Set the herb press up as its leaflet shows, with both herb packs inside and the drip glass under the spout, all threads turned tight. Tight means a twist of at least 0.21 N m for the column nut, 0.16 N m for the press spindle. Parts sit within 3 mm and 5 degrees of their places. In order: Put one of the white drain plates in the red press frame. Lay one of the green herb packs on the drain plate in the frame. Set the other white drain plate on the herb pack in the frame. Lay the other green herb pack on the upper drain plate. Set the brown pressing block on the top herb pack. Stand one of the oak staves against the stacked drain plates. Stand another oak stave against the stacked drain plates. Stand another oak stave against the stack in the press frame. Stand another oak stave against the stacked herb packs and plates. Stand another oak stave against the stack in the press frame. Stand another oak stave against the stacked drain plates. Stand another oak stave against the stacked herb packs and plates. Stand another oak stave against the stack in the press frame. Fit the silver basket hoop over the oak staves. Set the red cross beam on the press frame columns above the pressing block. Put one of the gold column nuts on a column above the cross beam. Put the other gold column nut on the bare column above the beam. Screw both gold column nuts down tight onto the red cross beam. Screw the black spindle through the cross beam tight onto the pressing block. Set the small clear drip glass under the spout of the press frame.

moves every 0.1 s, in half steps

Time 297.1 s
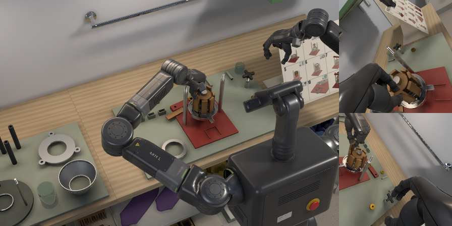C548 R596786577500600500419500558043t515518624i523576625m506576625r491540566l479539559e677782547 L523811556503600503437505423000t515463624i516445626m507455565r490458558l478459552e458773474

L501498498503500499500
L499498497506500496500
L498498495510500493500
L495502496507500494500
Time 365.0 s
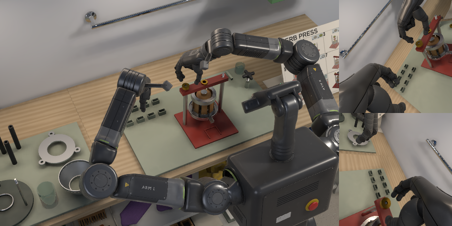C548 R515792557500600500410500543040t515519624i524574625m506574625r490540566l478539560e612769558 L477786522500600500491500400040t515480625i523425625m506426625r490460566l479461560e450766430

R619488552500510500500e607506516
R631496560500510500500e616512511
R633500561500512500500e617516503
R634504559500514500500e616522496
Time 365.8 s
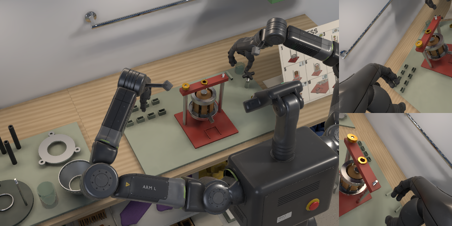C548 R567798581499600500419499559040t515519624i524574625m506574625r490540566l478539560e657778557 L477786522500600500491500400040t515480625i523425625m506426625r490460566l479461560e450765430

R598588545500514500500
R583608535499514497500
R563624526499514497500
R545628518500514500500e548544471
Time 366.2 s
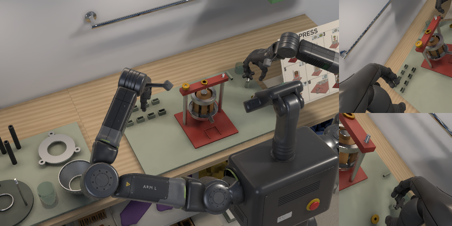C548 R582820588500600500425501567040t515519624i524574625m506574625r490540566l478539560e672788551 L477785523500600500491500400040t515480625i523425625m506426625r490460566l479461560e450765430

R528632511500512500500e534540478
R519622506502508501500
R508598501500506500500
R504564500
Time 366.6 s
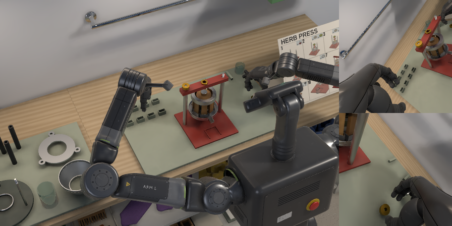C548 R585842589500600499429500570040t515519624i524574625m506574625r490540566l478539560e677796547 L477786523500600500491500400040t515480625i523425625m506426625r490460566l479461560e450766430

R501530498
hold
R501498498
hold
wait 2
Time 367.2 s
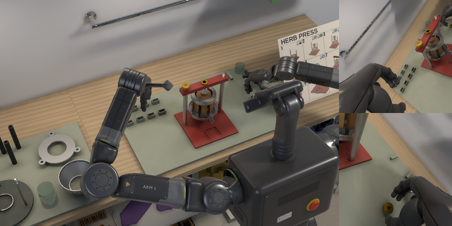C548 R585844589500600500429500571040t515519624i524574625m506574625r490540566l478539560e678797547 L477785522500600500491500400040t515480625i523425625m506426625r490460566l479461560e450765430

R501510498t500504500i500496500m500496500 L521500516500504500500
R501522498t500505500i500495500m500495500 L543502537500508500500e508474536
R503528499t500505500i500495500m500495500 L570504563500514500500e516460567
R503522499t500505500i500495500m500495500 L590506583500518500500e522456587
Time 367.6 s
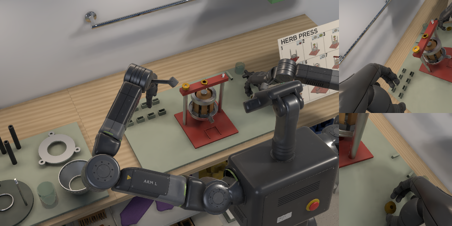C548 R585847589500600499429500571032t515523624i524570625m506570625r490540566l478539560e677799547 L482786527500600500488500401040t515481625i523425625m506426625r490460566l479461560e452761436

Rt500504500i500495500m500495500 L601510592500522500500e529460605
R501500498502500501500t500504500i500495500m500495500 L604510591502524501500e534468608
Rt501500500i500494500m500495500 L599514587502522501500e539476603
Ri500499500m500495500 L588516577503520499500e540484595
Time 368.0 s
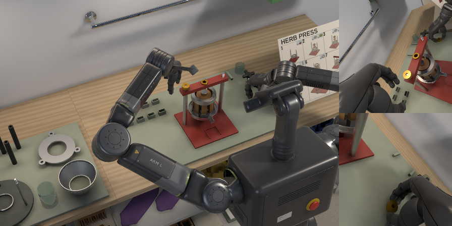C548 R585849589500600500429500571023t515526625i524565626m506564626r490540566l478539560e678799547 L504789547499600499472499404040t515481625i523425625m506426625r490460566l479461560e458754457

Rm500495500 L561518554501512498500e528496568
Rt500501500m500494500 L534518531503506499500e515504540
Rt500505499i500495499m500499499 L513512510503502499500e505506518
Rt500510498i499493499m500498498r500500497l501500498 L504504502
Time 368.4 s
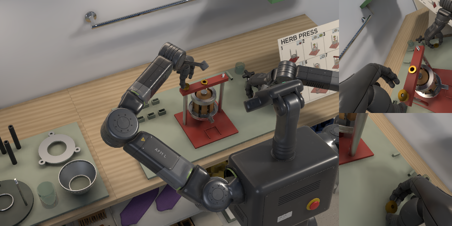C548 R585849589500600500429500571022t515524625i524564626m506560626r490540566l478539560e678799547 L512792555500600500466500406040t515481625i523425625m506426626r490460566l479461560e462754467

Rt500512498m500498498
Rt500509498i499496499r500500497l501500497
Rt501507499r500500497l501500497
Rr500500497
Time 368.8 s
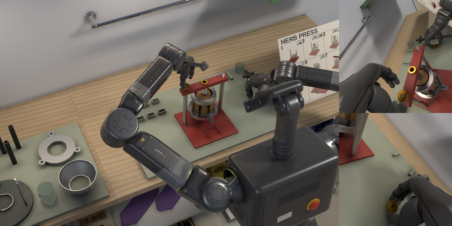C548 R585849589500600500429500571021t515526625i524563626m506561625r490540563l479539557e678799547 L513793555500600500466500406040t515481625i523425625m506426626r490460566l479461560e462754467

Rr500500497l500500498
Rr500501498l500501498
R499498497
R497498497 L495498496
Rt501507498r499501499l500501499
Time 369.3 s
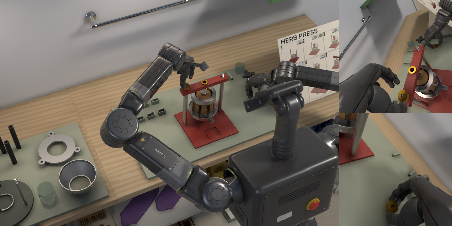C548 R585849589500600500429500571021t515526625i524563626m506561625r490541559l479540554e678799547 L512793555500600500466500406040t515481625i523425625m506426626r490460566l479461560e462754467

hold
hold
hold
hold
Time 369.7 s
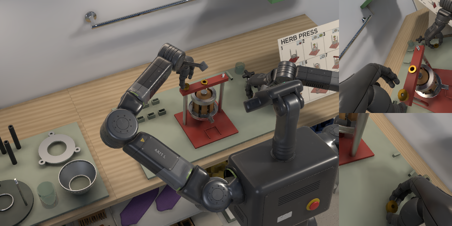C548 R585849589500600500429500571021t515526624i524563626m506561625r490541559l479541553e678799547 L512793555500600500466500406040t515481625i523425625m506426626r490460566l479461560e462754466

R499490497
R499482497
R499466497500498500500
R499450497500494500500
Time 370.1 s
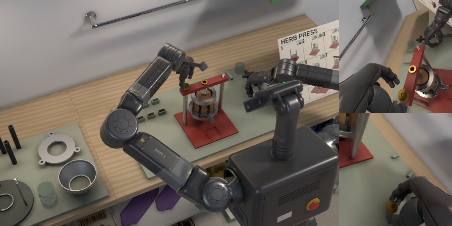C548 R585846589500600500429500570021t515526624i524563626m506561625r490541559l479541553e678798547 L512793555500600500466500406040t515481625i523425625m506426626r490460566l479461560e462754466

R493418497500484500500
R484388493500474500500e489462510
R469366486500466500500e473454521
R455360477500460500500e456452528
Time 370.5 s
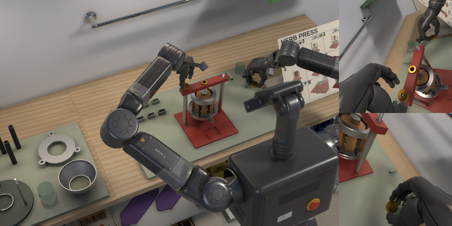C548 R581824587500600500417500556021t515526624i524563626m506561625r490541559l479541553e676792549 L512793555500600500466500406040t515481625i523425625m506426626r490460566l479461560e462754466

R435364468500456500500e437456537
R421372462500454500500e420454540
R406386455500454500500e402450541
R397398451500456500500
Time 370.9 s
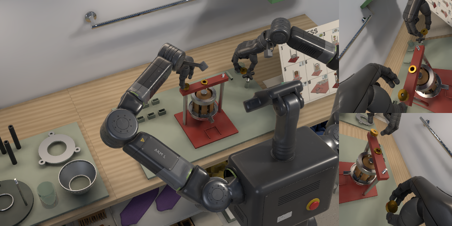C548 R568803581500600500405500532021t515526624i524563626m506561625r490541559l479541553e661783556 L512793555500600500466500406040t515481625i523425625m506426626r490460566l479461560e462754466

R393416449500462500500
R399436452500470500500
R428472465500480500500
R461504480500488500500
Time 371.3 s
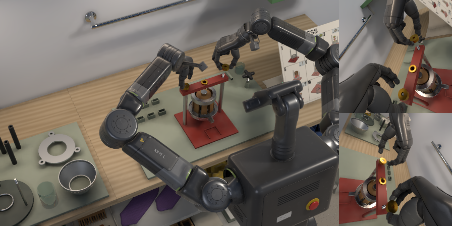C548 R548791572501600500400501510021t515526624i524563626m506561625r490541559l479541553e642776560 L511793555500600500466500406040t515481625i523425625m506426626r490460566l479461560e462754466

R488516492
hold
R501500498
hold
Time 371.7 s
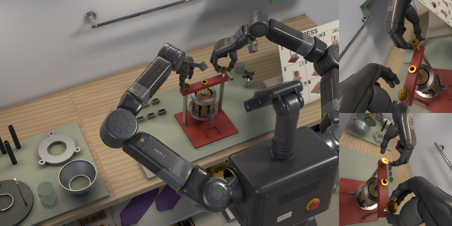C548 R547793572500600500400500509021t515526624i524563626m506561625r490541559l479541553e641777561 L512793555500600500466500406040t515481625i523425625m506426626r490460566l479461560e462754466

hold
R501502498
R501506498
R501508498
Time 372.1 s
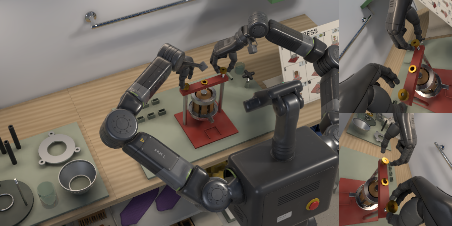C548 R547794572500600500400500509021t515526624i524563626m506561625r490541559l479541553e641777561 L512793555500600500466500406040t515481625i523425625m506426626r490460566l479461560e462754466

R501510498
R501510498
R501512498
R501512498
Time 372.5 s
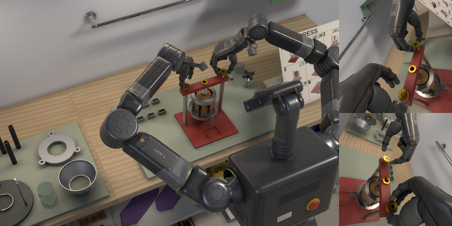C548 R547797572500600500400500509021t515526624i524563626m506561625r490541559l479541553e641779561 L512793555500600500466500406040t515481625i523425625m506426626r490460566l479461560e462754466

R501510498
R501508498
hold
R499502497
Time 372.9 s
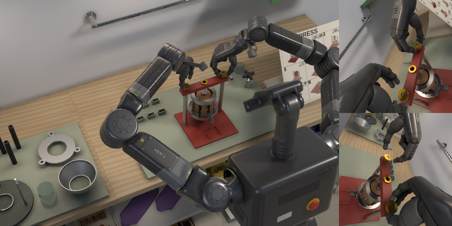C548 R547798572500600500400500509021t515525624i524563626m506560625r490541559l479541553e642780561 L512793555500600500466500406040t515481625i523425625m506426626r490460566l479461560e462754466

Rm500499500
hold
Rt501509499i499496499
Rt501507499i500497499 L501502498
Rt500502500i500499500 L501518498
Rt500499500i500501500m500501500 L501532498
Rt500499500i500502500m500502500 L499528497
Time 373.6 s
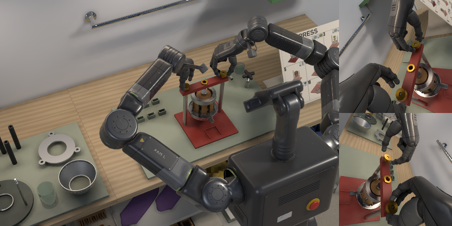C548 R547798572500600500400500509023t515524625i524563626m506560625r490541559l479541553e642780561 L512796555500600500466500406040t515481625i523425625m506426626r490460566l479461560e461755467

Rt500498500i500502500m500503500 L502512496
R501496498502500501500t500498500i500503500m500503500 L517500497
R502496501t500495499i500507500m500507500r500500501l500500501 L532498502
R499494513t500493499i500510500m500511500r500499504l500499503e496494500 L538496517
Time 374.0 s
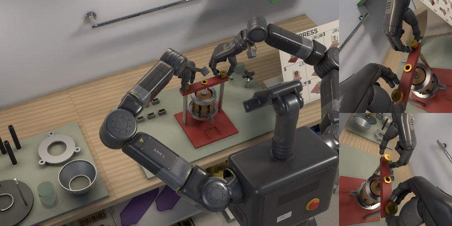C548 R547798572500600500400500509030t515521625i524567626m506565625r490541559l478541553e642780561 L515798555500600500466500406040t515481625i523425625m506426626r490460566l479461560e462756468

R492494527t500495500l500499504e484492501 L530498531
R474494528t500499500r500499504l500500503 L500498520
R464496517t500503500l500500502 L470498504e495504496
R478498490r500500502 L457498507t498496499e493506492
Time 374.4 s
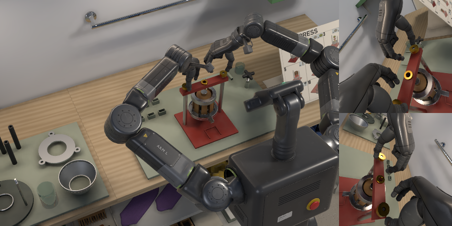C548 R543798577500600500400500509042t515517624i524575626m506574625r490540564l478540557e637779562 L517798559500600500466500406044t520484625i523425625m506426626r490460566l479461560e464755471

R502498468r500500502 L460498521t494496499
R499498458t502502500l501500501 L462498511t490492499
R487498457t507503501 L471498487t491486499
R498498457t511505501r500500501 L505498460t497488498
